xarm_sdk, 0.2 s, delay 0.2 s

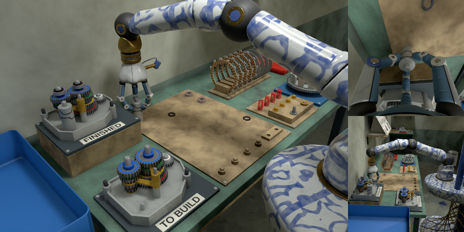R 610 317 59, 1 0 -100, -95 31 -1, 28, tips 0 -21 146, 21 12 146, -18 11 146. Base. Camera -231 552 528, 79 -34 -51, -42 -91 -3
arm.set_servo_cartesian([610.4, 316.8, 59.0, -179.7, 0.1, -108.0])
arm.set_gripper_position(165)
arm.move_thumb(0.0, -20.6, 146.1)
arm.move_index(20.7, 11.9, 146.1)
arm.move_middle(-18.1, 10.8, 146.2)
base.move(0.0, 0.0, 0.0)

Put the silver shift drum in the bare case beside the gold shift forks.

arm.set_servo_cartesian([601.4, 318.7, 117.7, -179.6, 0.1, -108.0])
arm.set_gripper_position(76)
arm.move_thumb(0.0, -4.5, 139.0)
arm.move_index(0.4, 0.9, 135.5)
arm.move_middle(1.6, -1.1, 135.6)
base.move(0.0, 0.1, 0.0)
